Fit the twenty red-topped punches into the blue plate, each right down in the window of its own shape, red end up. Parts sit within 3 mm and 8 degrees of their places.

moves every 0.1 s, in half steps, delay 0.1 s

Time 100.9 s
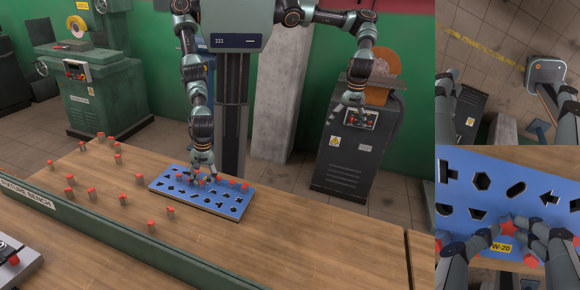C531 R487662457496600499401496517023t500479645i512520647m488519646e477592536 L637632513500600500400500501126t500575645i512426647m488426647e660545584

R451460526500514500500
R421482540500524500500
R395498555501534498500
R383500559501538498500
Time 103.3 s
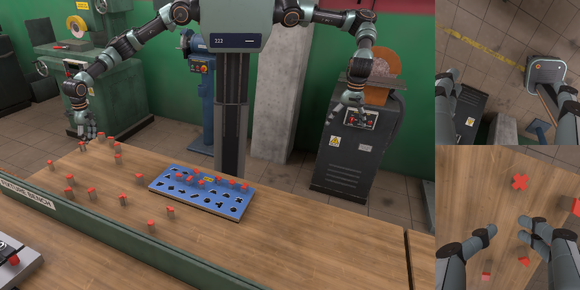C531 R353658523500600500513499599028t500477645i512522647m488522647e391573588 L637632514500600500400500501126t500575645i512426647m488426647e660545584

R438506532499520502500
R467512519500512500500
R490510508
hold
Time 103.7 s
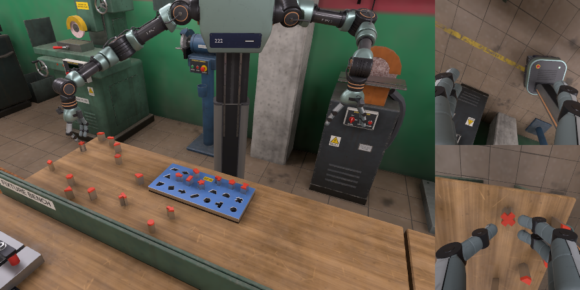C531 R342659529500600500526500597028t500477645i512522647m488522647e391573584 L637632514500600500400500501126t500575645i512426647m488426647e660545584

hold
hold
R501498503
R502498504
hold
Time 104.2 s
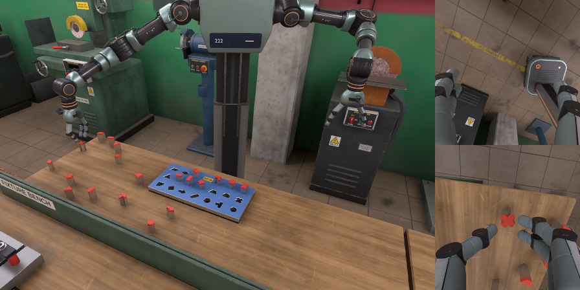C531 R342660529500600500526500597028t500477645i512522647m488522647e391573585 L637632514500600500400500501126t500575645i512426647m488426647e660545584

R503498502
hold
hold
hold
R499506502
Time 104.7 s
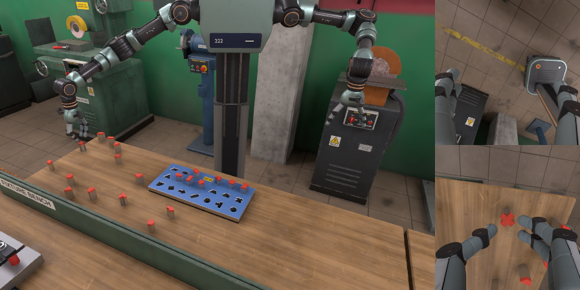C531 R342660529500600500526500597028t500477645i512522647m488522647e391573585 L637632514500600500400500501126t500575645i512426647m488426647e660545584

R499518502
R499534502
R499544502t500504500i500495499m500496500
R502540501i500494499m500495500
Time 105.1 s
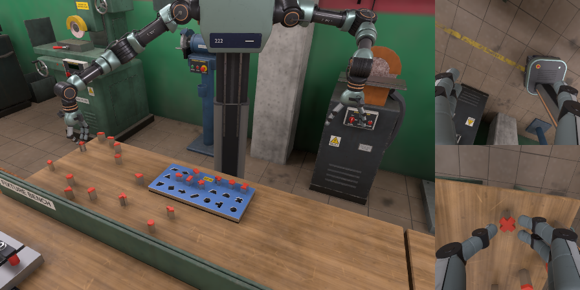C531 R342666529500600500526500597027t500478645i512522647m488521647e394578580 L637632514500600500400500501126t500575645i512426647m488426647e660545584

R502526501t500504500i500494500
R501510503t500504500i500495500m500495500
Rt500504500i500496500m500495500
Rt500500501i500499500m500499500
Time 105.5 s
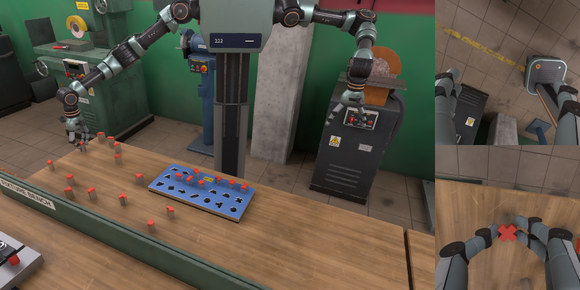C531 R342670529500600500526500597018t500481646i512516647m488516647e396579578 L637632514500600500400500501126t500575645i512426647m488426647e660545584

Rt500504499i500497499m500498499
Rt500508497i500494498m500495498
Rt500511495i500492497m500492497
hold
Rt500511496i500491497m500491497
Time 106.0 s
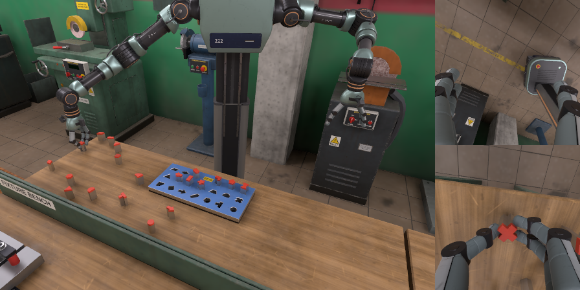C531 R342670529500600500526500597016t500483645i512516647m488516646e396579578 L637632514500600500400500501126t500575645i512426647m488426647e660545584

hold
hold
R499484502500492500500
R499464502500482500500
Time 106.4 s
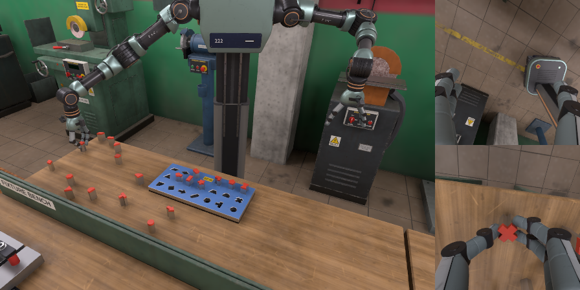C531 R342670529500600500525500597015t500483645i512515646m488515646e396579578 L637632514500600500400500501126t500575645i512426647m488426647e660545584

R499436502499476502500
R501418503498476499500
R503424502500482500500
R503448502
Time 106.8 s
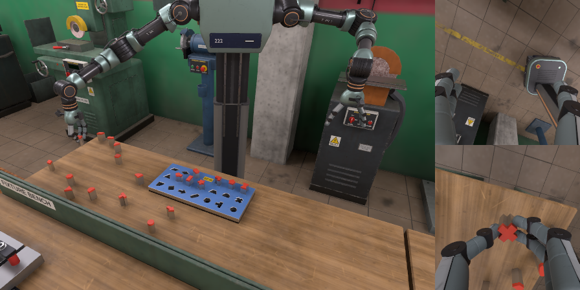C531 R342659529499600500511500599015t500483645i512515646m488515646e391572585 L636632514500600500400500501126t500575645i512426647m488426647e660545584

R504474500
R502488501
hold
hold
